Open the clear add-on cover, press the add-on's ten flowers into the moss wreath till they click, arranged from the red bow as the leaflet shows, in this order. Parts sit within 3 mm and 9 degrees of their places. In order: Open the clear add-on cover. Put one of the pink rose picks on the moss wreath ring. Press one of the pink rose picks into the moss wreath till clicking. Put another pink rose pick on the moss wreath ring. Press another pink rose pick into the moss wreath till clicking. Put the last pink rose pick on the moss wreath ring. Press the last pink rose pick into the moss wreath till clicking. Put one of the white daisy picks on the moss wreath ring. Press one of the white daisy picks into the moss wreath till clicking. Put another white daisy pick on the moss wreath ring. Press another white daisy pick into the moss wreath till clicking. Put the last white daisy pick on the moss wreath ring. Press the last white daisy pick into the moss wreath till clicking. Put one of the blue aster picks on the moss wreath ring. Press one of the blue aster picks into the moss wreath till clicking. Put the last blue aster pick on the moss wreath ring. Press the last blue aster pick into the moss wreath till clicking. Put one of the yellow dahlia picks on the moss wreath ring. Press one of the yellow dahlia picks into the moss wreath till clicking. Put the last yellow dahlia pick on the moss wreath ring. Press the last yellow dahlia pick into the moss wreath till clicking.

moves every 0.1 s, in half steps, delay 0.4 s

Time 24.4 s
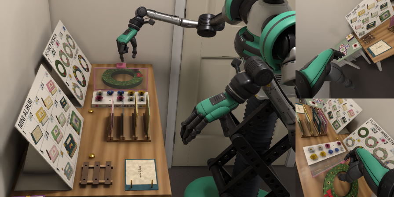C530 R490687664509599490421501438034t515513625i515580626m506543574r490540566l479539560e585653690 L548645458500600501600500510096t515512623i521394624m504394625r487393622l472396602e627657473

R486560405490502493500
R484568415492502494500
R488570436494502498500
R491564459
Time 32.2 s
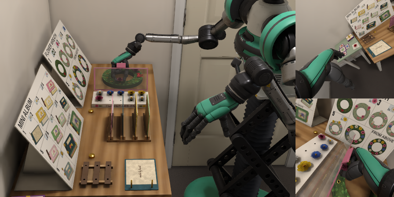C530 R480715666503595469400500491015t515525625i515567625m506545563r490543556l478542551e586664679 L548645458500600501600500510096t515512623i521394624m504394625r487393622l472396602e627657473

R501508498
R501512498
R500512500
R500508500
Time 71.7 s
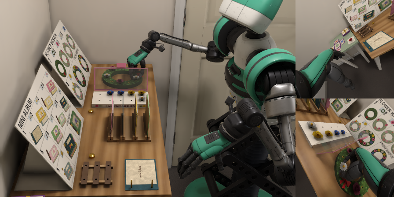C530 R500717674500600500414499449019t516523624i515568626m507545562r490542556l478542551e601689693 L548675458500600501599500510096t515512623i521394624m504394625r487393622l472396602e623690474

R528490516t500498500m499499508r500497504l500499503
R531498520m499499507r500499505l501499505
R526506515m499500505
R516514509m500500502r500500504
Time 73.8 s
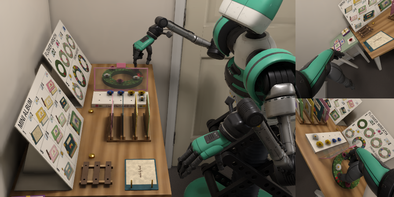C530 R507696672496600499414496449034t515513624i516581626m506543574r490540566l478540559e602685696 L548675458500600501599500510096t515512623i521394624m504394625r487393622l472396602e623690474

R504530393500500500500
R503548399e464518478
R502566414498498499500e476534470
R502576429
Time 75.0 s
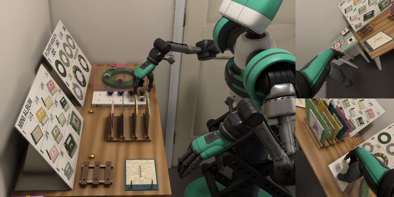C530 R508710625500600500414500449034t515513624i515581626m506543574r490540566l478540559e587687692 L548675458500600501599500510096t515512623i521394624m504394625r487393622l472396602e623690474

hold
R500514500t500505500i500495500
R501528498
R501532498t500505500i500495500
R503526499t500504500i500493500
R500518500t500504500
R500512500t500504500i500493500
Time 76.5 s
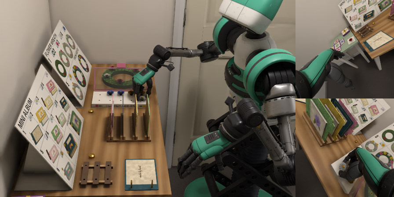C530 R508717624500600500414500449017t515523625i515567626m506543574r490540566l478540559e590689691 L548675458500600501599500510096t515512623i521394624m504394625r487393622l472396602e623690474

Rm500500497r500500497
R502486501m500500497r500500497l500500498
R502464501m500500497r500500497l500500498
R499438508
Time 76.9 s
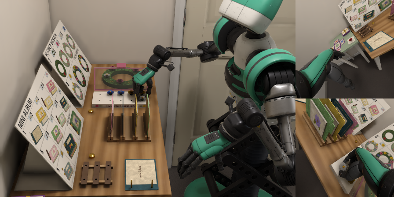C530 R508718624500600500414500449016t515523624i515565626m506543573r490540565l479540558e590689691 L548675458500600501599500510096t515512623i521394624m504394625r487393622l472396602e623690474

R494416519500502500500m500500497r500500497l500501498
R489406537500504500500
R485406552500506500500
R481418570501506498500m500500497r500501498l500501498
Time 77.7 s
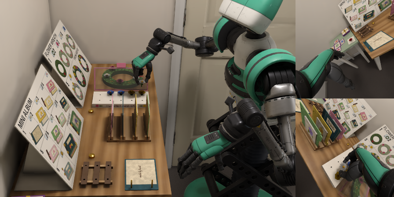C530 R506697631500600500413500451016t515523624i515565625m506543566r490540559l479541553e585682695 L548675458500600501599500510096t515512623i521394624m504394625r487393622l472396602e623690474

R476496607500508500500
R476508607503506499500i502488497m500501499r500502499
R476518607503506499500
R479530606502506501500
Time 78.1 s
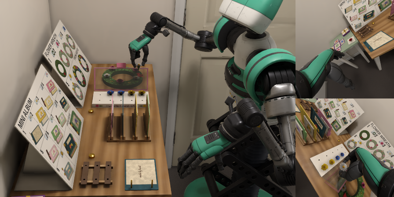C530 R502686649500600500411500454016t515523624i515565625m506544564r490541557l478541552e586677699 L548675458500600501599500510096t515512623i521394624m504394625r487393622l472396602e623690474

R480540604500506500500
R480548598502506501500
R480554594502506501500
R481564585502506501500
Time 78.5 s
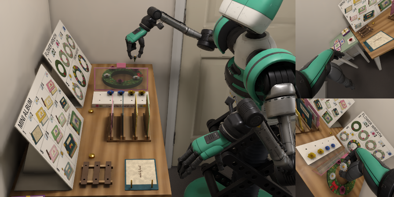C530 R497686671500600500409500458017t515523624i516565626m506545563r490543556l478541551e590676700 L548675458500600501599500510096t515512623i521394624m504394625r487393622l472396602e623690474

R483570575
R487570557502504501500
R490562535t502512498
R494544515
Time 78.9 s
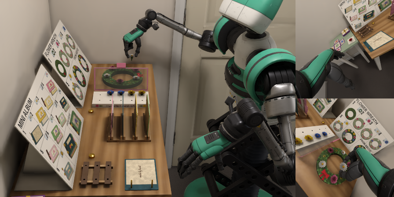C530 R493696691500600500408500462017t515524624i516565626m506545562r490543556l478541551e592678700 L548675458500600501599500510096t515512623i521394624m504394625r487393622l472396602e623690474

hold
R499504502
hold
hold
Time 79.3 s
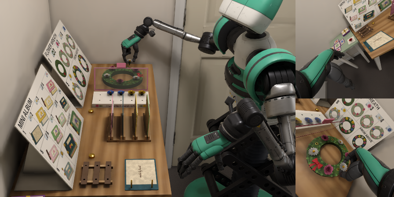C530 R490709703500600500407500464017t515524624i516565626m506545562r490543556l478541551e592680698 L548675458500600501599500510096t515512623i521394624m504394625r487393622l472396602e623690474

hold
hold
hold
R501500498
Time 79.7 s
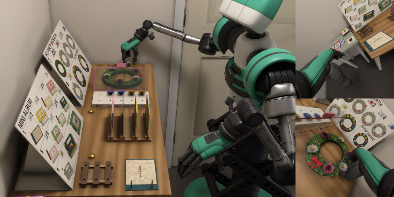C530 R490712704500600500407500465017t516523624i516565626m506545562r490543556l478541551e592681698 L548675458500600501599500510096t515512623i521394624m504394625r487393622l472396602e623690474

R500502496
R500506496
R499508497
R500508500
R500508500
R500508500
R501508498
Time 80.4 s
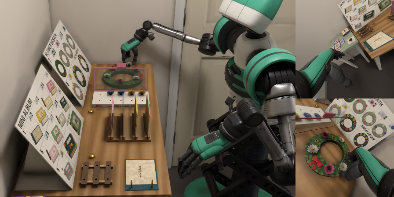C530 R490713704500600500407500465017t516523624i516565626m506545562r490543556l478541551e592681697 L548675458500600501599500510096t515512623i521394624m504394625r487393622l472396602e623690474

R501508498
R500512500
R500514500
R500498500
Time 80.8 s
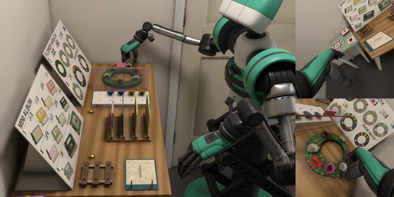C530 R490714704500600500407500465017t516523625i516565626m506545562r490543556l478541551e592682697 L548675458500600501599500510096t515512623i521394624m504394625r487393622l472396602e623690474

hold
R500490500
hold
hold
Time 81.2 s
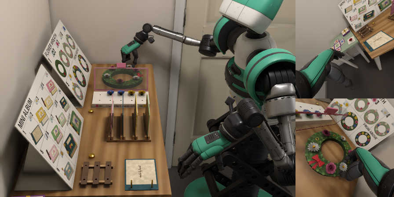C530 R490716703500600500407500464017t516523625i516565626m506545562r490543556l478541551e592682697 L548675458500600501599500510096t515512623i521394624m504394625r487393622l472396602e623690474

hold
hold
R500500500
R500502500
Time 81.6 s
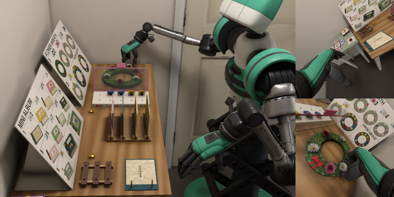C530 R490715703500600500407500465017t516523625i516565626m506545562r490543556l478541551e592682697 L548675458500600501599500510096t515512623i521394624m504394625r487393622l472396602e623690474

R500506500
R500512500
R500514500
R500512500t503513497i501489497
hold
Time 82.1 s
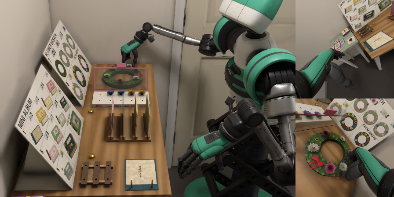C530 R490715703500600500407500464017t516523625i516565626m506545562r490543556l478541551e592682697 L548675458500600501599500510096t515512623i521394624m504394625r487393622l472396602e623690474

hold
R500500500
hold
hold
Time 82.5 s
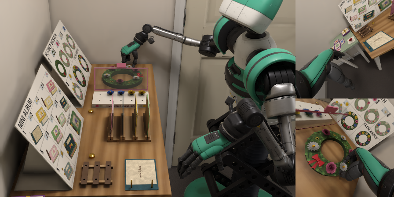C530 R490717704500600500406500465017t516523624i515565626m506545562r490543556l478541551e592683696 L548675458500600501599500510096t515512623i521394624m504394625r487393622l472396602e623690474

hold
Rt500512498
hold
Rt500507498i501493498
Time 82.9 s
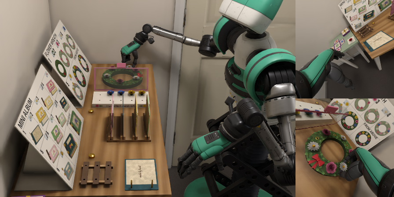C530 R490717704500600500407500465017t517524624i515565626m506545562r490543556l478541551e592682697 L548675458500600501599500510096t515512623i521394624m504394625r487393622l472396602e623690474

R501498498t501501500i500499500
Rt501499500i500501500
R500496500t501499500i500501500
R500492500t501498500i500502500
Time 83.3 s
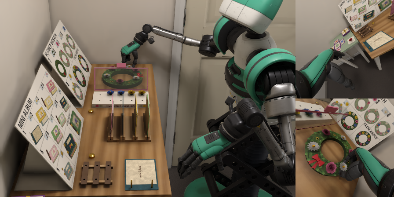C530 R490717704500600500407500465017t516523624i515565626m506545562r490543556l478541551e592682696 L548675458500600501599500510096t515512623i521394624m504394625r487393622l472396602e623690474

R500484500t500498500i500502500
R498478499t499494500i500509500m500499503r500498502l500499502
R491478496t499495500m500498507r500499504l501497503
R482484492t499498500i500506500m500498508r500497504l501498505
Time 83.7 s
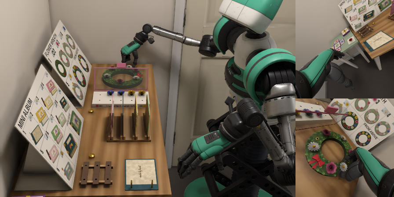C530 R490717703500600500407500464020t517522624i515567626m506545562r490543556l478541551e592682697 L548675458500600501599500510096t515512623i521394624m504394625r487393622l472396602e623690474

R472492488t499501500i500501499m500499507r500499506l500500504
R469498487m500501505r500500504l500500503
R476506490r500500504
R487516495m500501502l500500502
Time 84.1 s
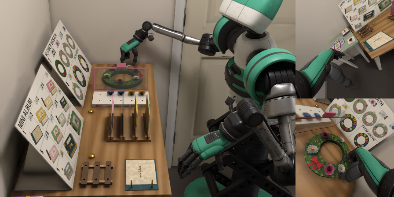C530 R489713703500600500407500464028t516517624i515575626m506543567r490541559l478539554e591681697 L548675458500600501599500510096t515512623i521394624m504394625r487393622l472396602e623690474

R496520498500500500500r500500502
R500526500r500500502l501500502
R500530500t499502500
R500532500
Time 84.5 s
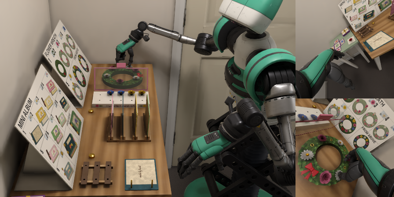C530 R484713701500600500406500465027t516517625i515575625m506544573r490540564l478539557e586680696 L548675458500600501599500510096t515512623i521394624m504394625r487393622l472396602e623690474

Rt499503500
Rt499504500
R499530502
hold
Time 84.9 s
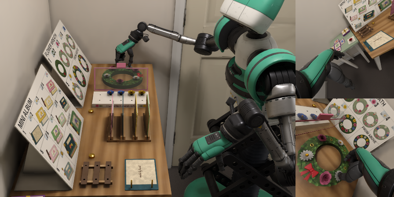C530 R483713701500600501406500465029t516516624i515575625m506544574r490540566l479539559e585680696 L548675458499600501599500510096t515512623i521394624m504394625r487393622l472396602e623690474

R499528502t498501500i500503500
R500500500497502501500t498498501i500506501
R499464497500506500500t498497501i500505500
R496430483502512501500t499496501i500503500
R496410464502518501500t501498500
R496416438502524501500
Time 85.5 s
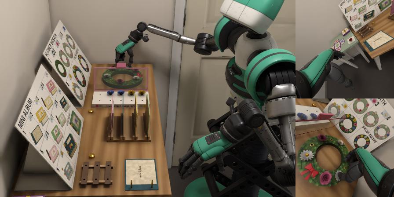C530 R484714701501600501406501465029t515517624i515577625m506544574r490540566l479539560e585680696 L548676458499600501599500510096t515512623i521394624m504394625r487393622l472396602e623690474

R491428423502530501500
R487444412502534501500
R485454407502534501500
R485466402502534501500
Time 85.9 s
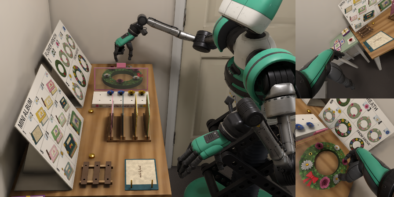C530 R483701696502600502403502474034t514513625i515581625m506544574r490540566l479539560e584677698 L548675458500600501599500510096t515512623i521394624m504394625r487393622l472396602e623690474

R486474401503536499500
R484484398503536499500
R484494398502536501500
R482508399502534501500
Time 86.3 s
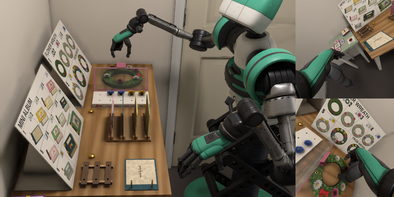C530 R480690678502600504400502497034t515513625i515581625m506544574r490540566l479539560e579676697 L548675458500600501599500510096t515512623i521394624m504394625r487393622l472396602e623690474

R481518401504534500500
R481536405504534500500
R481552412503534499500
R482568429502530501500
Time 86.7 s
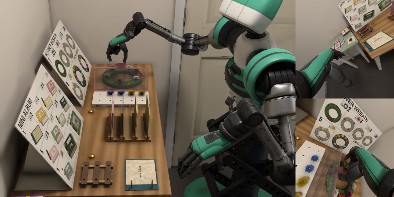C530 R477688658503600505403502523034t515513625i515581625m506544574r490540566l479539560e567678688 L548675458500600501599500510096t515512623i521394624m504394625r487393622l472396602e623690474

R484578450502526501500
R489576474502520501500
R493562491500514500500
R497536501
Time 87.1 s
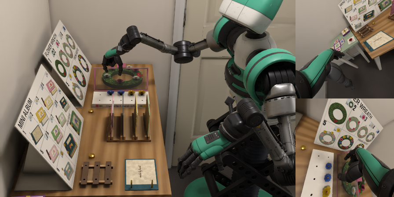C530 R473696640505600506411501545034t515513625i515581625m506544574r490540566l479539560e556682673 L548675458500600501599500510096t515512623i521394624m504394625r487393622l472396602e623690474

R501516503500502500500
hold
hold
hold
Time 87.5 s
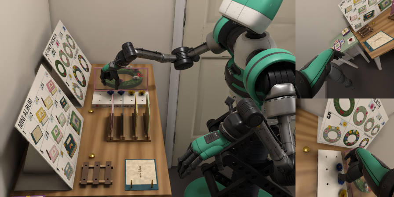C530 R471710635505600506417501556034t515513625i515581625m506544574r490540566l479539560e555686665 L548675458500600501599500510096t515512623i521394624m504394625r487393622l472396602e623690474

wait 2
R497512503t500505500i500495500
R495526507
R496532505t500505500i500495500
R498528504t500505500i500495500
R500520500i500495500
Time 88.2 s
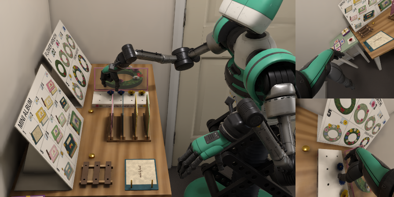C530 R471711635505600506417501556034t515513625i515581625m506544574r490540566l479539560e555687665 L548675458500600501599500510096t515512623i521394624m504394625r487393622l472396602e623690474

R502512501t500505500i500495500
Rt500505500i500495500
Rt500505500i500495500
Rt500505500i500495500
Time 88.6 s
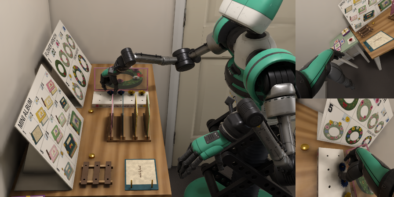C530 R470716636505600506417501556026t515519625i515575625m506544574r490540566l479539560e557688665 L548675458500600501599500510096t515512623i521394624m504394625r487393622l472396602e623690474

Rt500502500i500499500
Rt500506499i500495499m500500499r500500499l500500499
R500500500t500510497i501491497m500500497r500500497l500500497
Rt501511497i502489497
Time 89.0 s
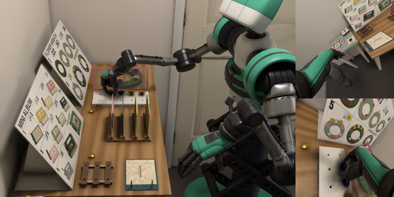C530 R470718636505600506417501556018t515524625i515569626m506544574r490540566l479539560e557689665 L548675458500600501599500510096t515512623i521394624m504394625r487393622l472396602e623690474

Rt501512497i502488497m500500497r500500497
Rm500500497r500500497l501501498
R501486498m500500497l501501498
R500462496t501512497m500500497r500500497l501501498
R500430500500502500500i501488497m500500497r500500497l500500498
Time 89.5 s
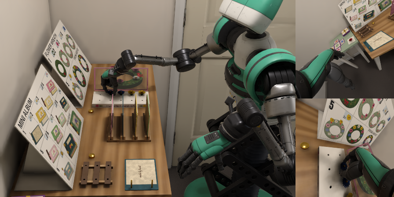C530 R470718636505600506417501556015t515526624i516568625m506544571r490540564l479539557e557689665 L548675458500600501599500510096t515512623i521394624m504394625r487393622l472396602e623690474

R503406508500504500500m500500497l500500498e474468504
R509396525500506500500m500500497r500501497l500500498
R509398550502508501500
R511412572501510498500m500501498l500501498
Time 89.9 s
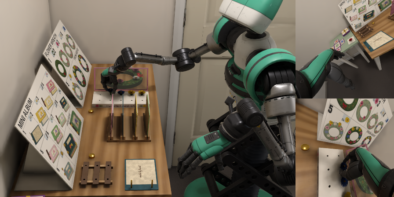C530 R470713636505600506417500556015t515526624i516568625m507544568r490540561l479540555e556688665 L548675458500600501599500510096t515512623i521394624m504394625r487393622l472396602e623690474

R511428592501510498500
R513446603500510500500r499501499
R512466611500512500500
R513484614500512500500
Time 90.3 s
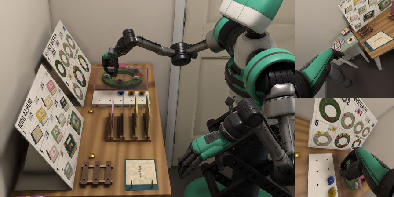C530 R471693642504600507420500560015t515526624i515568625m507544564r490541557l479540552e552682667 L548675458500600501599500510096t515512623i521394624m504394625r487393622l472396602e623690474

R512502616501512498500m500500499r500501499l500501500e538486555
R512520616503512499500
R511536613502512501500
R511550607500512500500
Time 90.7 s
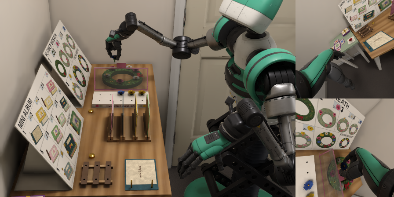C530 R474683663505600506425500566015t515526624i515568625m507545563r490542557l478541551e555677676 L548675458500600501599500510096t515512623i521394624m504394625r487393622l472396602e623690474

R511564598500510500500
R509576586502508501500
R508586573502506501500
R510584554
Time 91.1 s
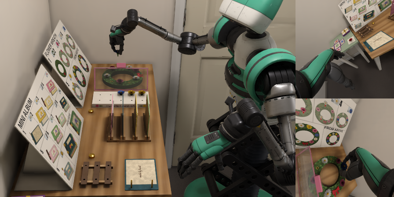C530 R477688686506600506431500572015t515526624i515568625m507545562r490543556l478542551e563676687 L548675458500600501599500510096t515512623i521394624m504394625r487393622l472396602e623690474

R508574532500502500500
R505550515
R502524505
hold
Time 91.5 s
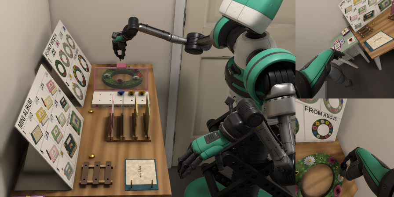C530 R479703703507600506434500576015t515526624i515568625m507545562r490543556l478542551e572678692 L548675458500600501599500510096t515512623i521394624m504394625r487393622l472396602e623690474

hold
hold
hold
hold
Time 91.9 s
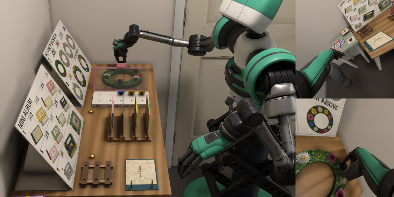C530 R480712706507600506435500576015t515526624i515568625m507545562r490543556l478542551e576680692 L548675458500600501599500510096t515512623i521394624m504394625r487393622l472396602e623690474

hold
R498500499
R496500498
R494502498
R494502498
R496504498
R498506499
R500508500
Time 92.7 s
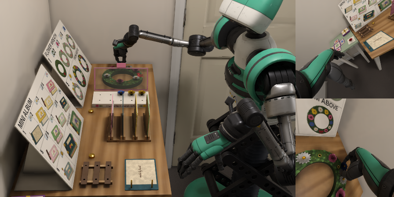C530 R479712706507600506435500576015t515526624i515568625m507545562r490543556l478542551e576681692 L548675458500600501599500510096t515512623i521394624m504394625r487393622l472396602e623690474

R500508500
R500506500
R500508500
R500508500
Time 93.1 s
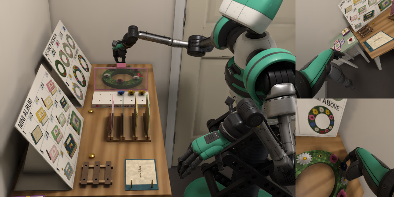C530 R478713705507600506435500576015t515526624i515568625m507545562r490543556l478542551e575681691 L548675458500600501599500510096t515512623i521394624m504394625r487393622l472396602e623690474

R500510500
R500510500
R500512500
R500510500
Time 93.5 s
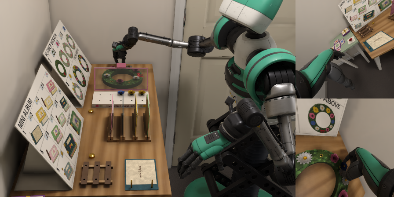C530 R479715705507600506435500576015t515526624i515568625m507545562r490543556l478542551e575681691 L548675458500600501599500510096t515512623i521394624m504394625r487393622l472396602e623690474

hold
hold
R500500500t501506499i501494499
R500496500t500499500i500499500
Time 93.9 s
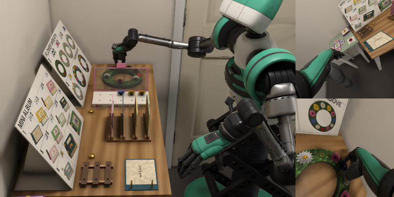C530 R478717705507600506435500576015t515526624i515568625m507545562r490543556l478542551e576682691 L548675458500600501599500510096t515512623i521394624m504394625r487393622l472396602e623690474

Ri500501500
R500494500t500498500i500501500e500492506
R500484500t500498500i500502500
R499476502t500498500i500503500
R495476507t500495500i500505500m500499504r500500503l501498502
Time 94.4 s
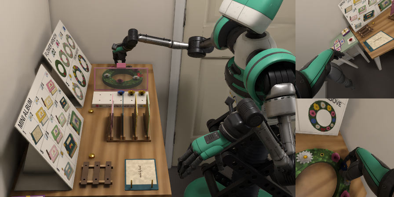C530 R478717705507600506435500576017t515525624i515568625m507545562r490543556l478542551e576682691 L548675458500600501599500510096t515512623i521394624m504394625r487393622l472396602e623690474

R488482512m500498507r500499504l500499503
R480490522m500498508r500498507l501498506
R476498527i500501500m500499507l500499504
R482506523m500501505r500500504
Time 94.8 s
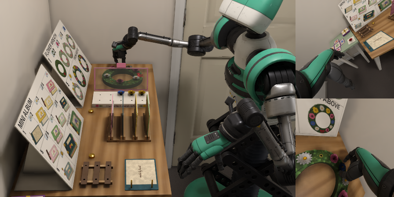C530 R478714705507600506435500576021t515522624i515571625m507545562r490543556l478542551e575681692 L548675458500600501599500510096t515512623i521394624m504394625r487393622l472396602e623690474

R490512513r500500502l500500502
R496518505r500500502
R499522502
R500528500t501501500r500500502l500500501
